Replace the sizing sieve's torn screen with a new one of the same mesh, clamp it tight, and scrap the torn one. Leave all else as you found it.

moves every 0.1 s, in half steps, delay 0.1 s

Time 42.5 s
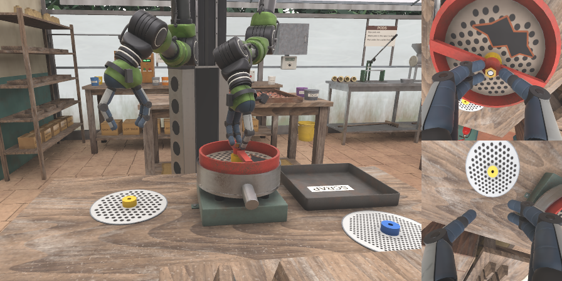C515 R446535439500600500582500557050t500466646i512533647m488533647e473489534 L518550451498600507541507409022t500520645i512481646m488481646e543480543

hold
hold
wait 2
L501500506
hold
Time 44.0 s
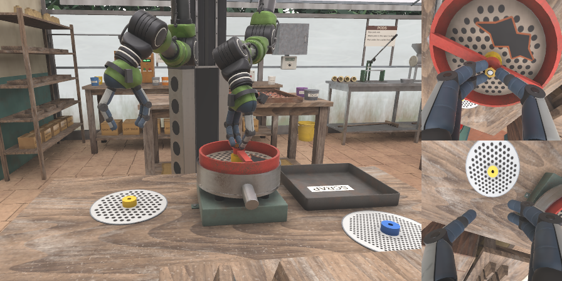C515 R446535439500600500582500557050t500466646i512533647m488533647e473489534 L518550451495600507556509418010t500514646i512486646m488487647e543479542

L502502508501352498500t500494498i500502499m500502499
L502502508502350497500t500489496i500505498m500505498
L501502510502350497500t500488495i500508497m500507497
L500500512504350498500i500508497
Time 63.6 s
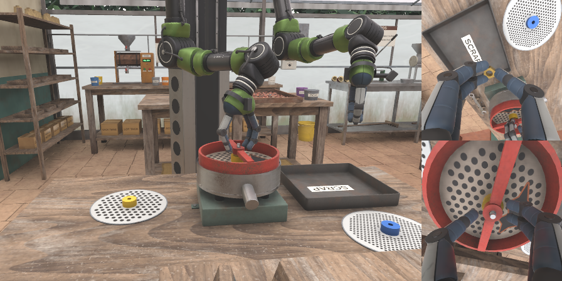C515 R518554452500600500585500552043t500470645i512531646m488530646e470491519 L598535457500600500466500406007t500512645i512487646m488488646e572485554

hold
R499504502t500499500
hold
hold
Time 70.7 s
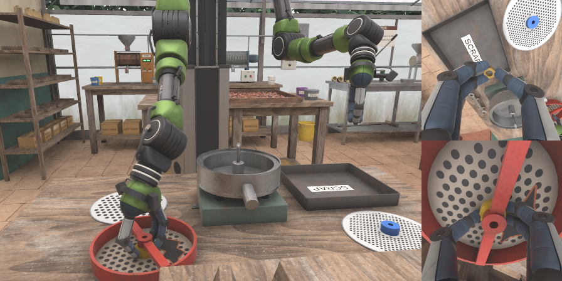C515 R464593392500600501560500580029t500477644i512523646m488523646e473477469 L598535457500600501466500406007t500512645i512487646m488488646e572485554

R501494503t500506498i500494498m500494498
R501492503t500499500i500501500m500501500
R501488503t500498500i500502500m500502500
R501476503t500497500i500503500m500503500
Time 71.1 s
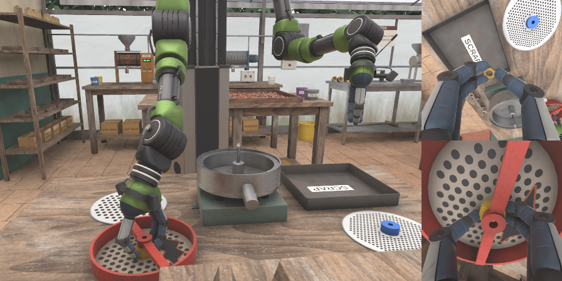C515 R464593392500600501560500580033t500475645i512525647m488525647e473477469 L598535457500600501466500406007t500512645i512487646m488488646e572485554

R501460503t500497500i500503500m500503500
R499442504t500492501i500508500m500508500
R499426509500502500500i500507500m500506500
R491412528500510500500i500504500
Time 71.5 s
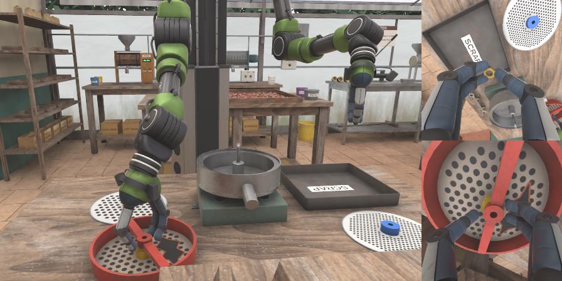C515 R464586392500600500560500580044t500469645i512531647m488530647e472481477 L598535457500600501466500406007t500512645i512487646m488488646e572485554

R479406553500518500500
R463424593500526500500
R448450624500532500500
R440478642500534500500
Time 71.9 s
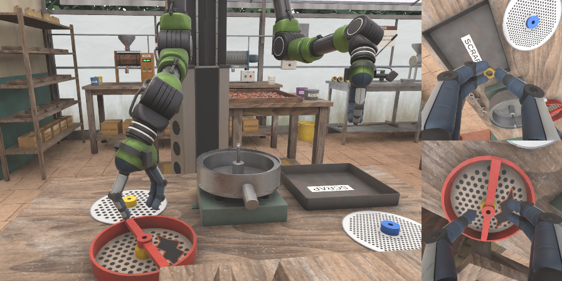C515 R460572402500600500569500573050t500466646i512533647m488533647e471488494 L598535457500600501466501406007t500512645i512487646m488488646e572485554

R438492649500534500500
R437498650500532500500
R436502649502532501500
R438512646502532501500
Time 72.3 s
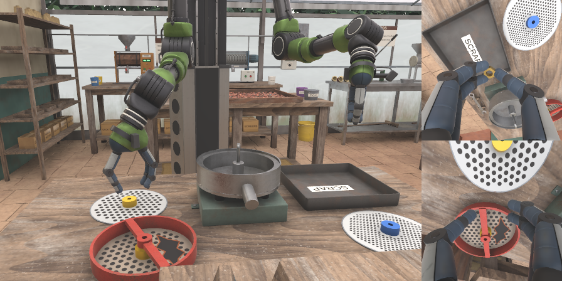C515 R450570427501600500581500558050t500466646i512533647m488533647e471491517 L598535457500600501466500406007t500512645i512487646m488488646e572485554

R443526635502532501500
R458544604500528500500
R473556566500522500500
R486544532
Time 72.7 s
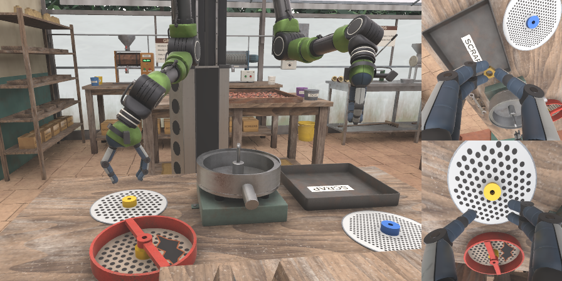C515 R441575448501600500591499542050t500466646i512533647m488533647e475489534 L598535457500600500466500406007t500512645i512487646m488488646e572485554

hold
R498506503
hold
hold
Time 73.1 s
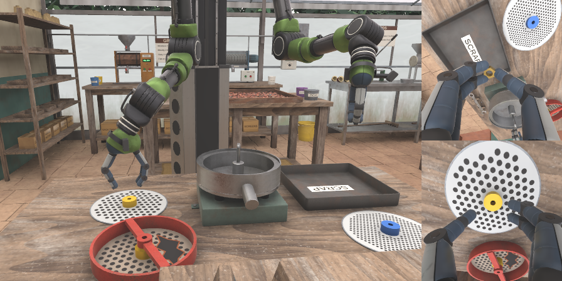C515 R440579450501600500592499539050t500466646i512533647m488533647e475489534 L598535457500600501466500406007t500512645i512487646m488488646e572485553

R502518501t500501500i500499500m500499500
R503536499501500503500
R502548497
R502548497i500499500
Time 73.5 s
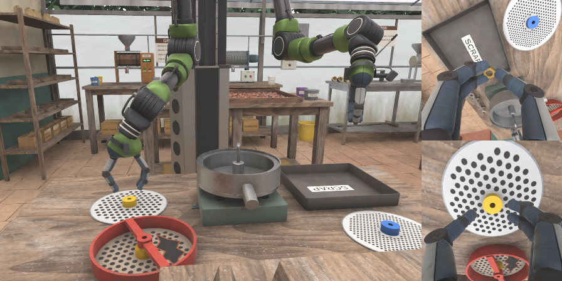C515 R440583450500600500592500539049t500467646i512533647m488532647e475489533 L598535457500600500466500406007t500512645i512487646m488488646e572485554

R500546500
R499540502
R499526502
hold
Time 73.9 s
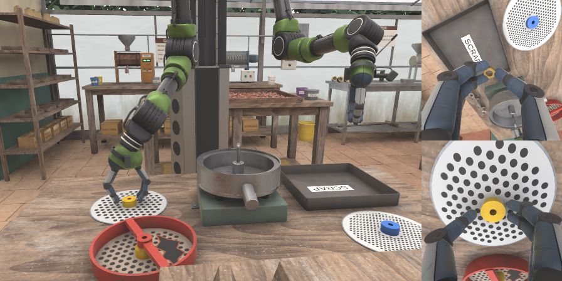C515 R440591450499600500592500539048t500467646i512532647m488532647e474490529 L598535457500600501466500406007t500512645i512487646m488488646e572485554

R501502503
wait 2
R499502502t500509500i500491500m500491500
R499504502t500512500i500488500m500488500
R499504502t500512500i500488500m500488500
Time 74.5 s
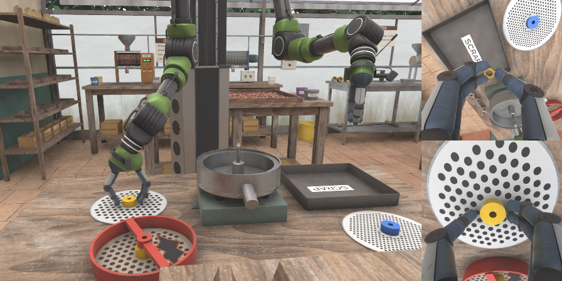C515 R441592450499600500592500539044t500469646i512530647m488530647e473490528 L598535457500600501466500406007t500512645i512487646m488488646e572485554

Rt500504499i500496499m500496499
Rt500511495i500491496m500491496
Rt500520491i500485494m500485494
Rt500520491i500484494
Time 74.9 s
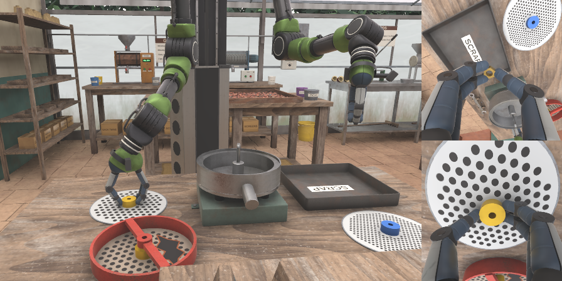C515 R441593450499600500592500539031t500476646i512524647m488524647e473490527 L598535457500600500466500406007t500512645i512487646m488488646e572485554

Rt500521492i500482495m500483495
hold
R501494503
R501478503i500482494
R501456503
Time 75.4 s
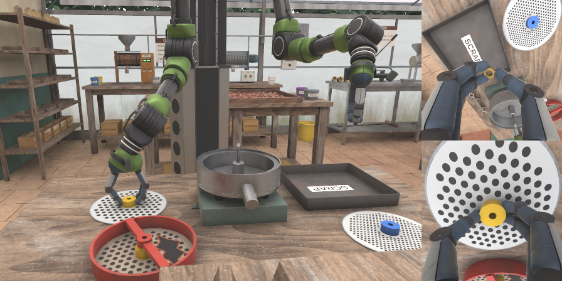C515 R440593450500600501592500539030t500477644i512524646m488523646e473490527 L598535457500600501466500406007t500512645i512487646m488488646e572485554

R500432500
R501414503500498500500
R501388503500490500500
R502364501500480500500
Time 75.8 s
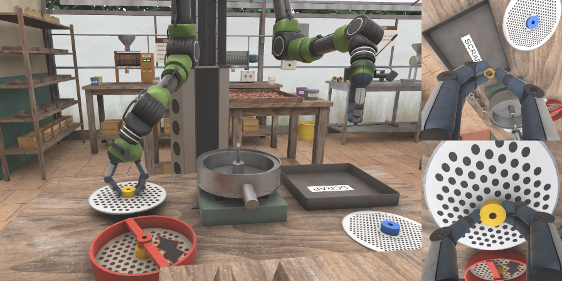C515 R440583450499600500592501539030t500477644i512524646m488523646e474490532 L598535457500600501466500406007t500512645i512487646m488488646e572485554

R503344485500472500500
R513340470500464500500
R548352467500456500500
R590374476500450500500
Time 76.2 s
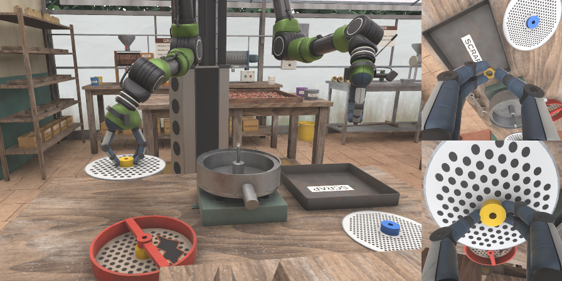C515 R441559448499600500585501552030t500477644i512524646m488523646e476488539 L598535457500600501466500406007t500512645i512487646m488488646e572485554

R635412491501446498500
R665446501501446498500
R682476507501448498500
R687492510499448497500
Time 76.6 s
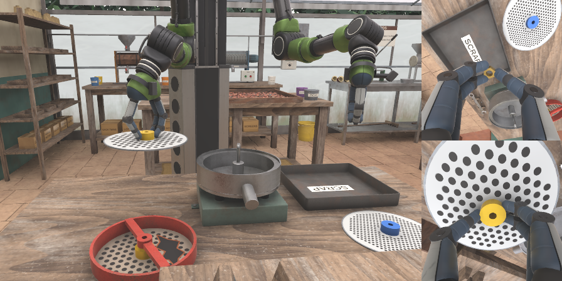C515 R461542444499600500566501575030t500477644i512524646m488523646e470487543 L598535457500600501466501406007t500512645i512487646m488488646e572485553

R686500515499450497500
R682502521499450497500
R672500537501450498500
R656502547501450498500
